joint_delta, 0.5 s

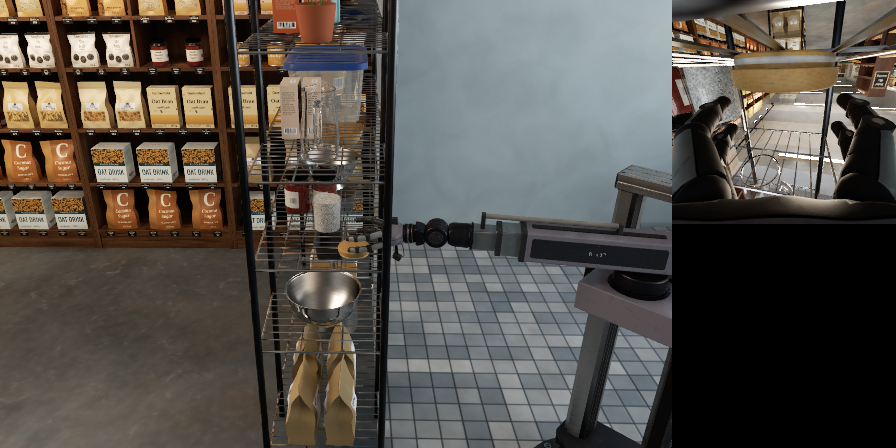R joints 56 46 49 0 -7 -90, 509 -679 64, 56 -82 -12, 83 56 0, 118, tips 18 -67 146, 18 67 147, -18 67 147, -18 -67 147. Torso joints 684. Camera 1639 455 867, -61 -66 -43, -73 68 -1

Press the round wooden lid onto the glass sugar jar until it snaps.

R500500500500508500499t500499500i500500500m500500500r500500500 T468
